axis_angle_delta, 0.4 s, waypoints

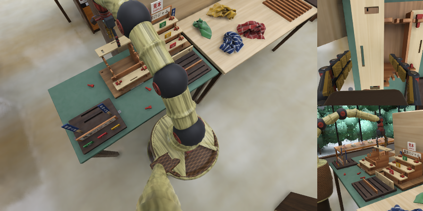R 809 -20 225, 0 0 -100, -100 0 0, 93. Base. Camera 27 160 911, 29 -21 -93, -57 -82 0

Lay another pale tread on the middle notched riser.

position: -0.1 0.1 -3.0; rotation: -0.07 0.09 0.99 0.5
base: 0.0 0.0 0.0
